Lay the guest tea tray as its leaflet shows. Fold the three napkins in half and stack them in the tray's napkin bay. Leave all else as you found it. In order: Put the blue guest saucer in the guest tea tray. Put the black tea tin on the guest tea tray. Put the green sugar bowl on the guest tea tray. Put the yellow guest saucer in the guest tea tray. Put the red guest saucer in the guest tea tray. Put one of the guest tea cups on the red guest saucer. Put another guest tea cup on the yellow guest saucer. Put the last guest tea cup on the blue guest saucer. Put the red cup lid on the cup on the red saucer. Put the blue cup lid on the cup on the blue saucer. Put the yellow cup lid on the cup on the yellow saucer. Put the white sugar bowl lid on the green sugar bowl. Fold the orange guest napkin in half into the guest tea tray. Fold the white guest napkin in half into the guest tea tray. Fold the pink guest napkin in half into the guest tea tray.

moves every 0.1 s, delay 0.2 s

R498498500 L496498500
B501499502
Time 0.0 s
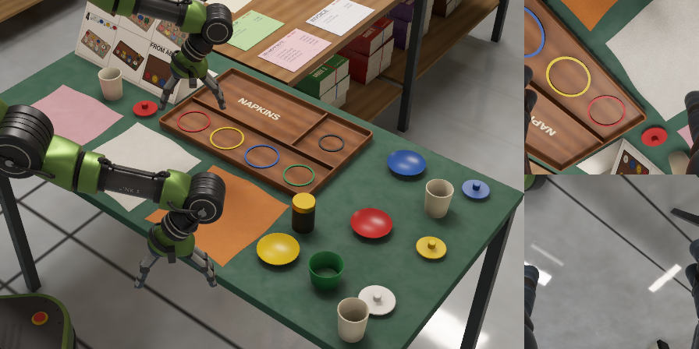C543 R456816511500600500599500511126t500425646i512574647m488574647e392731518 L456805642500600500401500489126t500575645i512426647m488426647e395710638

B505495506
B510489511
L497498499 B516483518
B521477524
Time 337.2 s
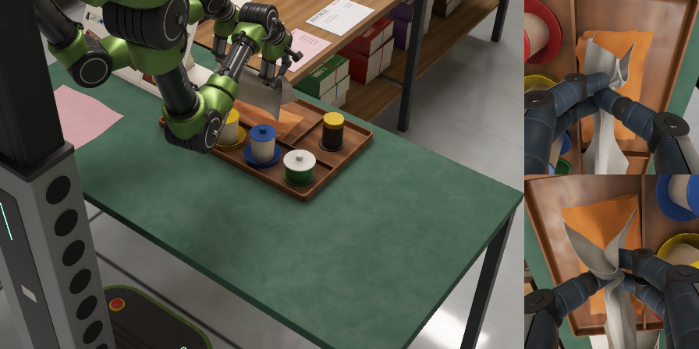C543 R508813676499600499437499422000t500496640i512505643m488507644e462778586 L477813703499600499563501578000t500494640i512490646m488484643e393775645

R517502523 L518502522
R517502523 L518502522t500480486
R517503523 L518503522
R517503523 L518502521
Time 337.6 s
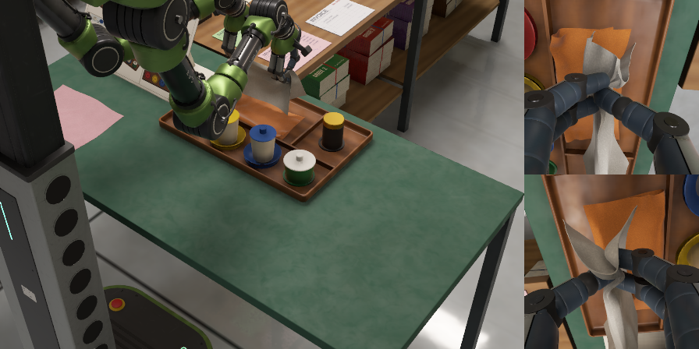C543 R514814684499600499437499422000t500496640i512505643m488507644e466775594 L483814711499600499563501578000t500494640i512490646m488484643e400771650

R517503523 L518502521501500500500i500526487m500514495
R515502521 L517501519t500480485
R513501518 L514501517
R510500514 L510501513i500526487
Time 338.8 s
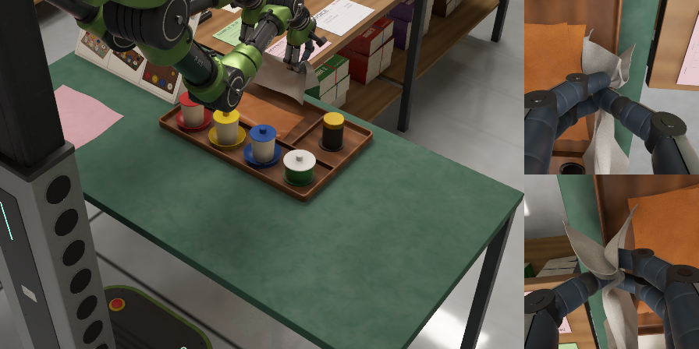C543 R524816697500600499437499422000t500496640i512505643m488507644e473766607 L493816723499600500563501578000t500493641i512491646m488483644e412760660

L499499498
hold
hold
hold
hold
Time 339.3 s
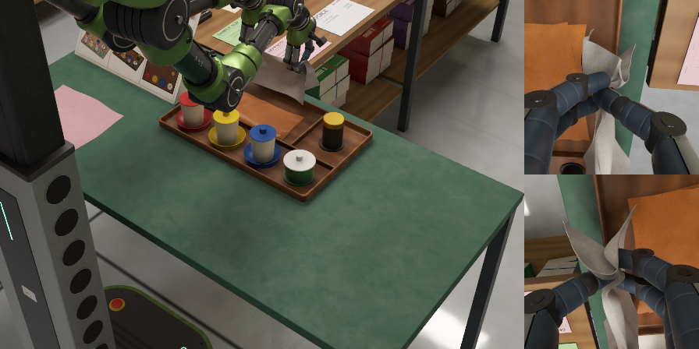C543 R524816697500600499437499422000t500496640i512505643m488507644e473766607 L493816723499600500563501578000t500493641i512491646m488483644e411760660

hold
R501500501 L500500501
R502501503 L501502503
R504503505 L503504505
R505505506 L505505507
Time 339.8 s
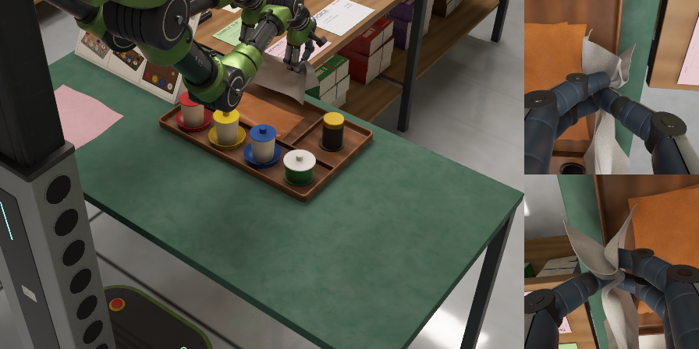C543 R524816698500600499437499422000t500496640i512505643m488507644e473766607 L494816723499600500563501578000t500493641i512491646m488483644e411760660

R506507507 L506506508
R506508508 L506507508500499499500
R504510506 L504510506
R501512502 L502512502
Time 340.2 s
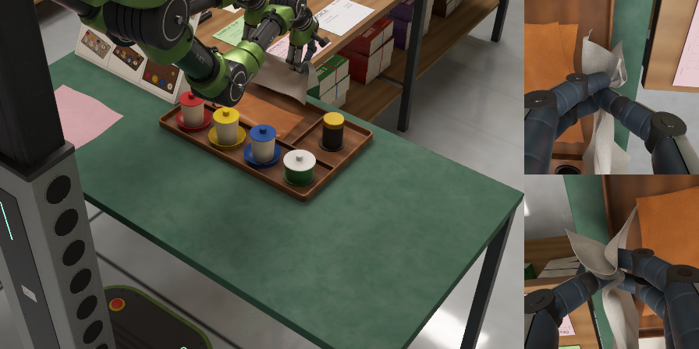C543 R526818700500600499437499422000t500496640i512505643m488507644e475764609 L495818726499600500563501578000t500493641i512491646m488483644e414757662

R498511497 L498511498
R494509493 L494510493
R492506490 L491507489
R490503488 L490504487
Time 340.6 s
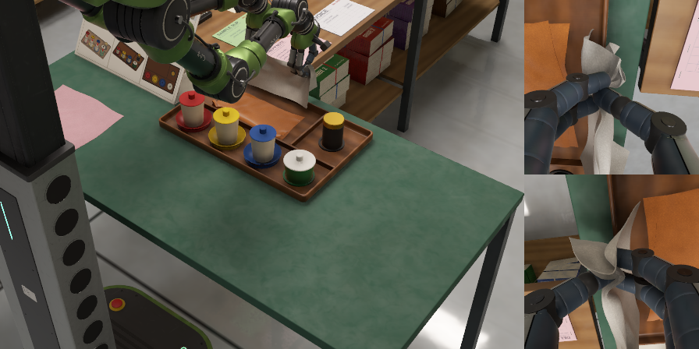C543 R526822701499600499437499422000t500496640i512505643m488507644e476762611 L496822727500600499562501578000t500493641i512491646m488483644e415755663

R490503487 L489502487
R490502487 L489502487
R489503487 L489502487
R489503487 L490503488
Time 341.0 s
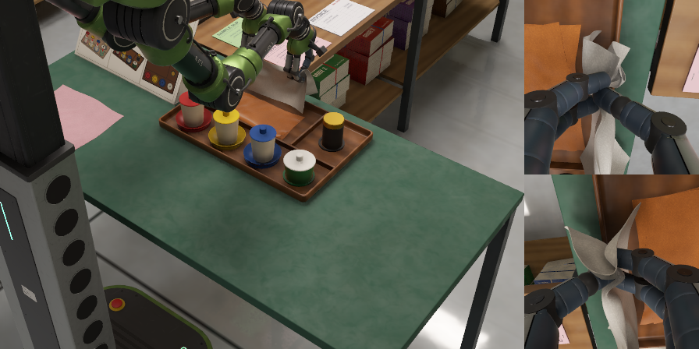C543 R524823697500600500437499422000t500496640i512505643m488507644e474766607 L493823723500600500562500578000t500493641i512491646m488483644e412760660

R489504487 L490504488
R490504488 L490504488
R491506488 L490506488
R491506488 L491506488
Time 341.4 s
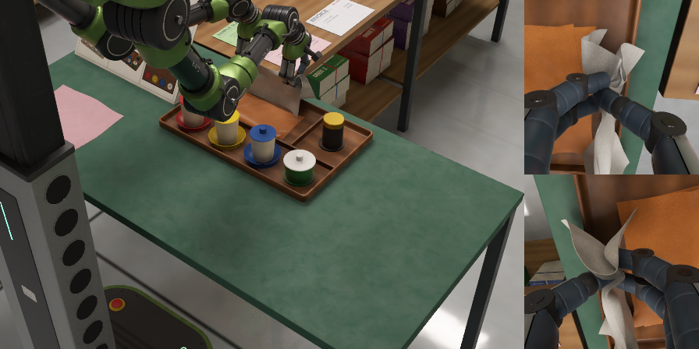C543 R520825693500600499437499422000t500496640i512505643m488507644e471769603 L490825719500600500562500578000t500493641i512491646m488483644e408764657

R491507488 L491507488
R491507489 L491507488
R491507488 L490507488
R491507489 L490507488
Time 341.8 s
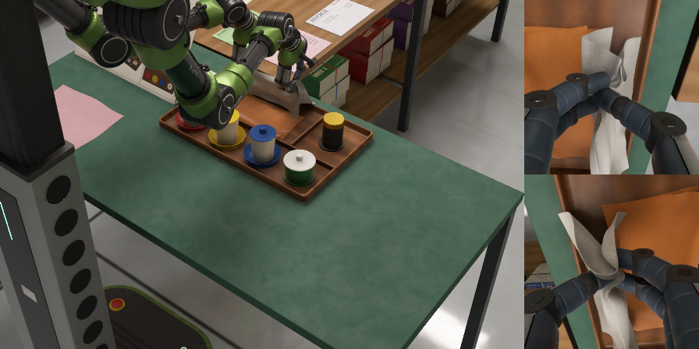C543 R518827690500600499437499422000t500496640i512505643m488507644e469772599 L487827715500600500562500578000t500493641i512491646m488483644e405767654

R491507489 L491507489
R491508489 L491508489
R491508489 L491509490
R491510489 L491509490
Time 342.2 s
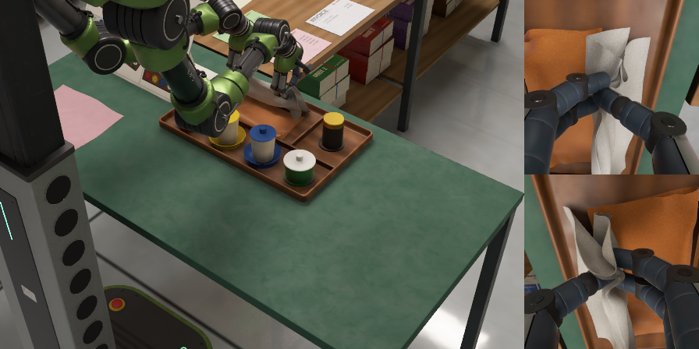C543 R515830686500600499437499422000t500496640i512505643m488507644e466774595 L485830712500600500562500578000t500493641i512491646m488483644e401770651

R492509490 L492509490
R492510490 L492510490
R492510490 L492510490
R492509490 L492509490
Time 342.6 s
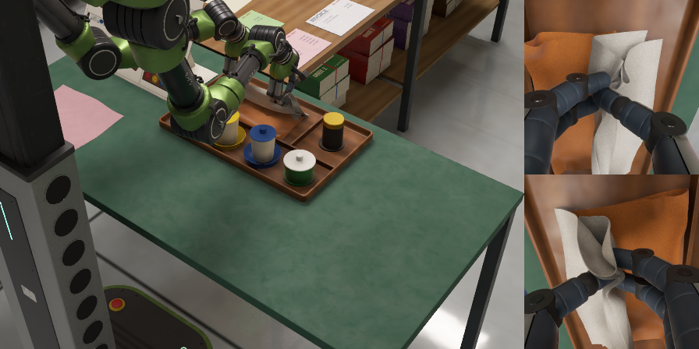C543 R512833683500600499437499422000t500496640i512505643m488507644e465776591 L482833708500600500562500578000t500493641i512491646m488483644e398772648

R491509490 L491510489
R491509490 L492510490
R492510490 L492510490
R492510490 L492509490
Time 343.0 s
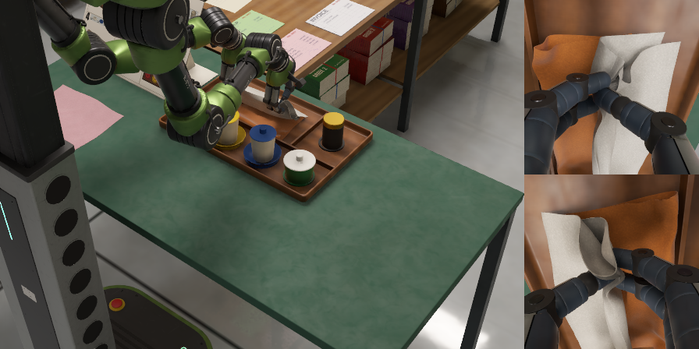C543 R510836680500600499437499422000t500496640i512505643m488507644e463777588 L480836705500600500562500578000t500493641i512491646m488483644e396774646

R493509491 L493508491
R493507492 L494507492
R495506494 L495506494
R496504495 L496504495
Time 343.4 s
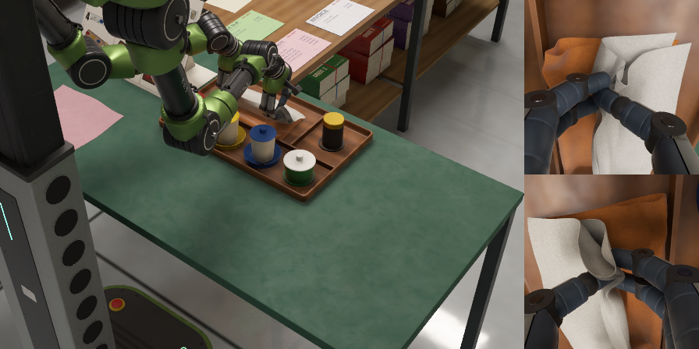C543 R508840677500600499437499422000t500496640i512505643m488507644e461779585 L477840702500600500562500578000t500493641i512491646m488483644e393775644

L497502497
hold
hold
hold
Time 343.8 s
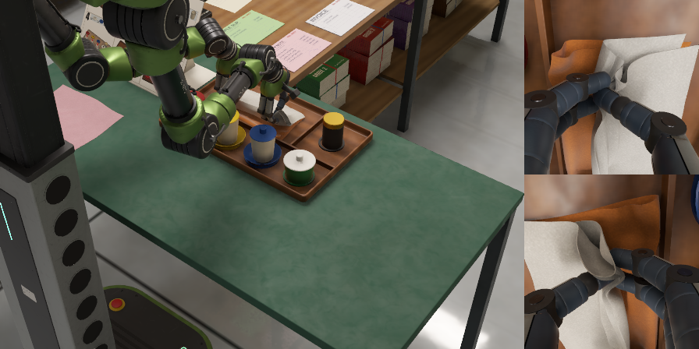C543 R507841675500600499437499422000t500496640i512505643m488507644e460779583 L476841701500600500562500578000t500493641i512491646m488483644e392776643

hold
Rm500482491 Lt500480485
Rt500512494i500490495m500488495 Lt500489491i500519490m500512496
Rt500497501i500503500m500501500 Lt500508501i500506497m500507500
Rt500486505i500512503m500510503 Lt500521504i500496500m500502502
Rt500484505i500513503m500512502 Lt500523505i500493501m500501503
Rt500485505i500512503m500511503 Lt500522505
Rt500494502i500505501m500505501 Lt500509502m500499501
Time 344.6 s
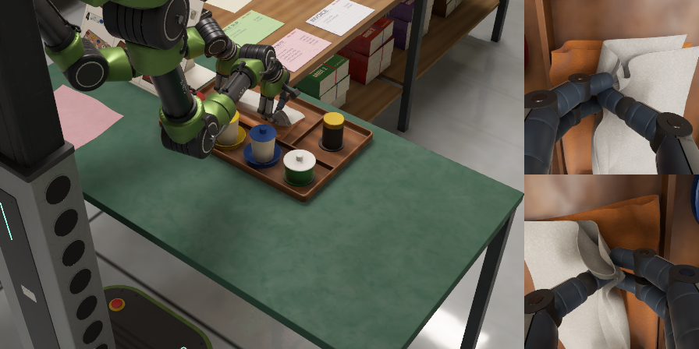C543 R507841675500600499437499422000t500493641i512508644m488509644e460779583 L476841701500600500562500578000t500499641i512493645m488486645e391776643

Lt500502501i500498500
R499500499 Lt500498500
hold
hold
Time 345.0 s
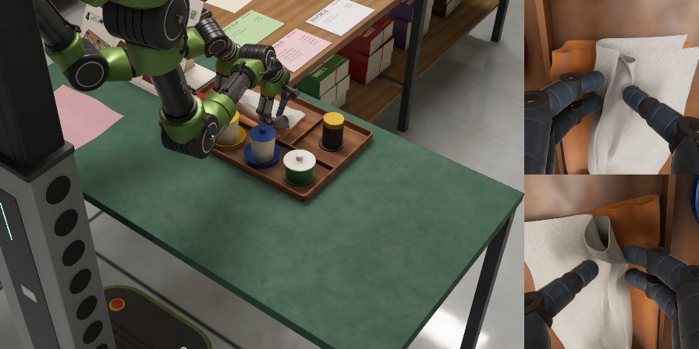C543 R507841675500600499437499422022t500480646i512519647m488519647e460779583 L476841701500600500562500578016t500518646i512485647m488485647e391776643

hold
R498499498 L498499497
R496499495 L496499495
R493499492500499500500 L493500492500501500500
R491499489 L491500489
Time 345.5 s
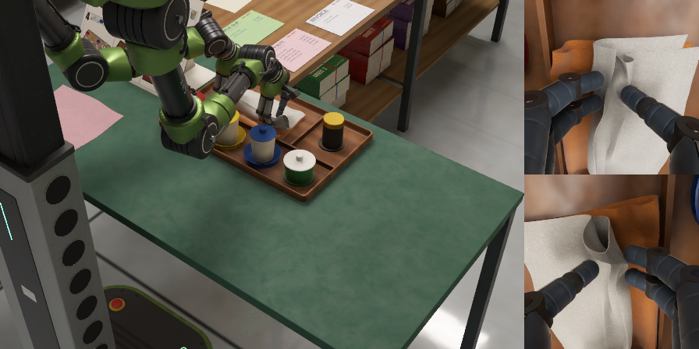C543 R506841675500600499437499422021t500480646i512519646m488519647e460779583 L476841701500600500562500578015t500517646i512485647m488485647e391776643

R489499486 L489499487
R489497486 L489497486
R490493488 L491492489500500501500
R493488492 L495487494
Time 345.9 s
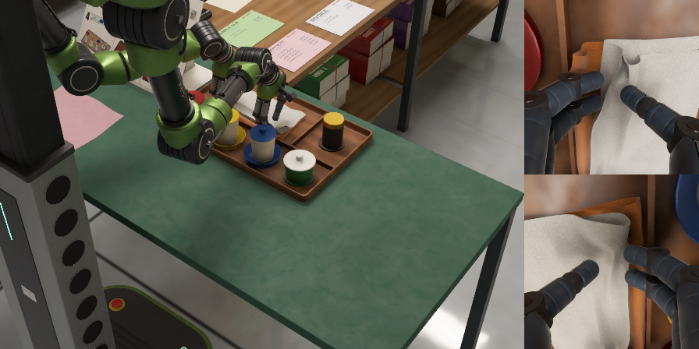C543 R504841672500600499438499422021t500480646i512519646m488519647e458780580 L473841697500600500563500578015t500517646i512485647m488485647e388778640

R497484496 L498483497
R499482498 L499482499
R499481500 L500481499
R499480500 L499481499
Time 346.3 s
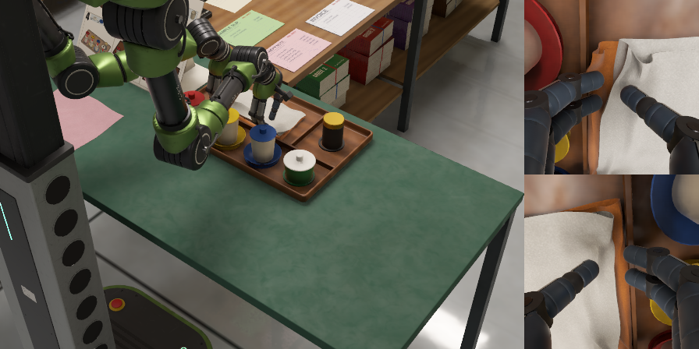C543 R502837669500600499438499422021t500480646i512519646m488519647e457781576 L472837695499600500563501578015t500517646i512485647m488485647e386779639

R499480500 L500480499
R499480499 L499480500
R499481499 L500480500
R500481499 L499480500
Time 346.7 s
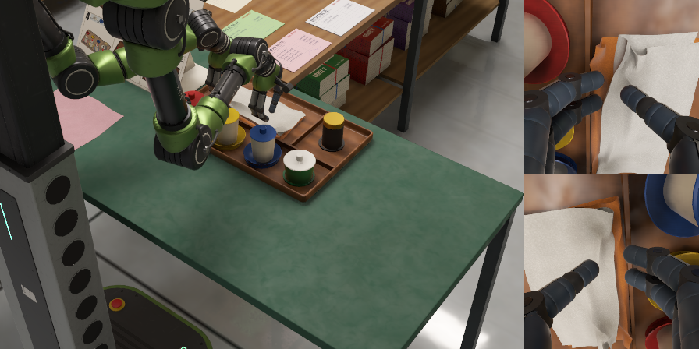C543 R502831669500600499438499422021t500480646i512519646m488519647e457781576 L472831695499600500563501578015t500517646i512485647m488485647e386779639

R500481500 L499481499
R500480500 L499481499
R499480500 L499481499
R499480500 L500480500
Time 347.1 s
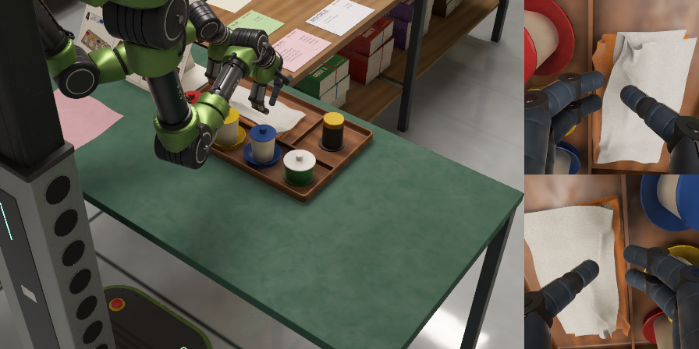C543 R502825669500600499438499422021t500480646i512519646m488519647e457781577 L472825695499600500563501578015t500517646i512485647m488485647e386779639

R499480499 L499481500
R500481500 L500481500
R500482499 L499482499
R500484500 L500484499
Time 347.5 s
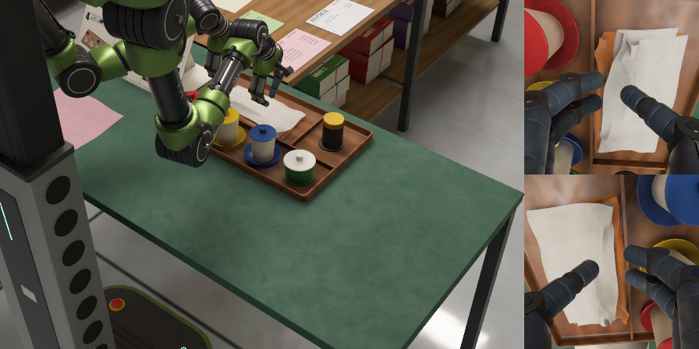C543 R502819669500600499438499422021t500480646i512519646m488519647e457781578 L472819695499600500563501578015t500517646i512485647m488485647e387778639

R499488499 L500487499
R499491500 L500491499
hold
hold
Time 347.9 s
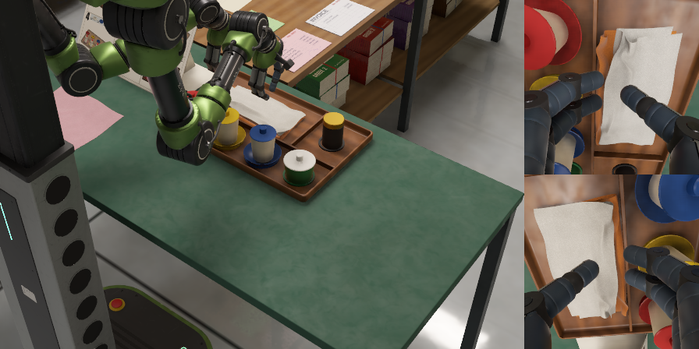C543 R502814669500600499438499422021t500480646i512519646m488519647e458781579 L472814695499600500563501578015t500517646i512485647m488485647e388778640

L499499500
hold
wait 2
R494499495t500499500i500501500m500501500 L493499495t500501500i500499500m500499500
R488499491t500498500i500503500m500503500 L487499491t500503500i500497500m500497500
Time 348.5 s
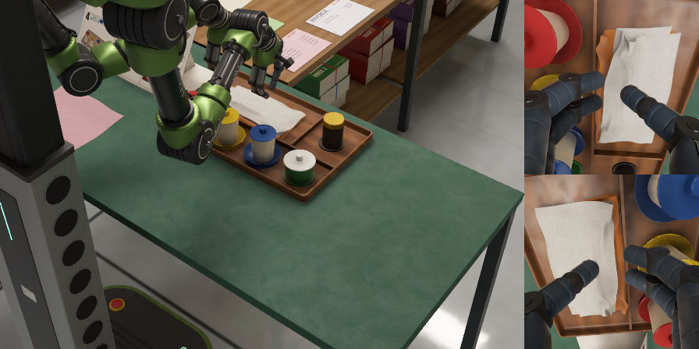C543 R502813669500600499438499422021t500480646i512519646m488519647e458780580 L472813695499600500563501578015t500517646i512485647m488485647e388778640

R478499486 L477499485
R471499483501499500500t500497500i500503500m500503500 L471499481500499499500t500503500i500497500m500496500
R465500479t500497500i500503500m500503500 L465500477t500504500i500496500m500496500
R463500477t500496500i500503500m500503500 L461500475500498500500
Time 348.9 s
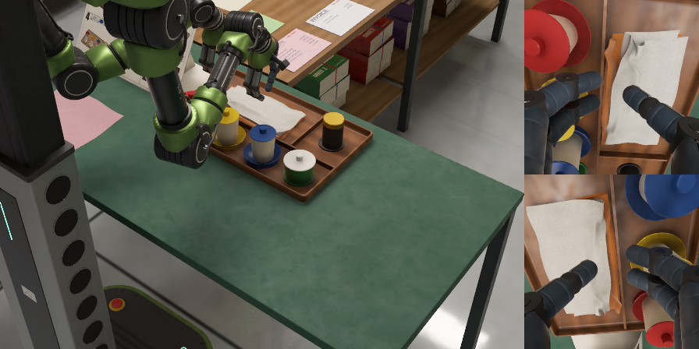C543 R498813667500600499438499422025t500478646i512521646m488521647e456781577 L468813692499600500563501578019t500519646i512483647m488483647e385779638

R462500475t500496500i500503500m500503500 L460500474t500505500i500495500m500495500
R461500475500499500500i500503500m500503500 L460500474500498500500t500503500m500497500
R461500475t500497500i500504500m500504500 L460500474t500505500i500494500m500494500
R461500475t500497500 L459500474t500503500i500497500m500497500
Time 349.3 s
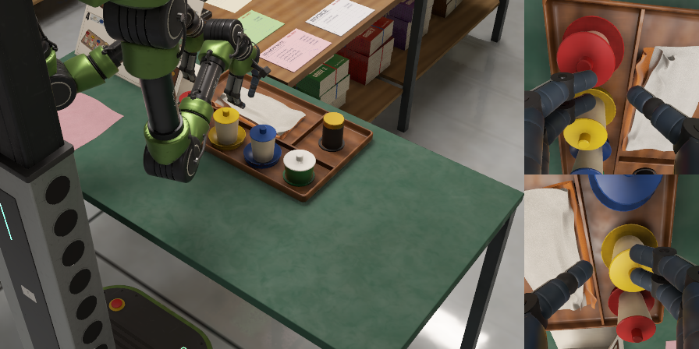C543 R486813659500600500438500421033t500474646i512524647m488524647e452783568 L455813684500600500561500579028t500523646i512478647m488478647e374782631

R461500475t500496500i500504500m500504500 L459500473499499500500t500506500i500494500m500494500
R460500475 L459500473499498500500t500503500i500497500m500497500
R460500476499499500500t500496500i500504500m500504500 L459501474t500506500i500494500m500494500
R460501477 L459502476500498501500
